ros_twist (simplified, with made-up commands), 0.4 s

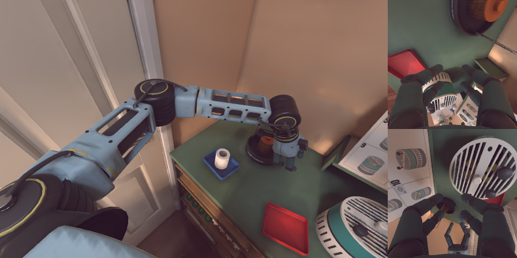R 508 -298 1055, 37 31 -88, -93 13 -34, 32, tips 19 -24 131, 19 24 131, -19 24 131, -19 -24 131. L 542 -70 995, 27 -40 -88, 93 -13 34, 32, tips 18 24 131, 19 -24 131, -19 -24 131, -19 24 131. Base. Head 32 44. Camera 125 42 1417, 61 38 -69, 53 -85 0

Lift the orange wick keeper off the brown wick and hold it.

right_twist: {linear: {x: 0.000, y: 0.000, z: 0.000}, angular: {x: 0.00, y: 0.00, z: 0.00}}
right_gripper: {position: 0.032}
right_thumb: {thumb_x: 0.000, thumb_y: 0.000, thumb_z: 0.000}
right_index: {index_x: 0.000, index_y: 0.000, index_z: 0.000}
right_middle: {middle_x: 0.000, middle_y: 0.000, middle_z: 0.000}
right_ring: {ring_x: 0.000, ring_y: 0.000, ring_z: 0.000}
left_twist: {linear: {x: 0.000, y: 0.000, z: 0.000}, angular: {x: 0.00, y: 0.00, z: 0.00}}
left_gripper: {position: 0.032}
left_thumb: {thumb_x: 0.000, thumb_y: 0.000, thumb_z: 0.000}
left_index: {index_x: 0.000, index_y: 0.000, index_z: 0.000}
left_middle: {middle_x: 0.000, middle_y: 0.000, middle_z: 0.000}
left_ring: {ring_x: 0.000, ring_y: 0.000, ring_z: 0.000}
cmd_vel: {linear: {x: -0.027, y: -0.040}, angular: {z: 0.572}}
head: {pan: 0.00, tilt: 0.00}
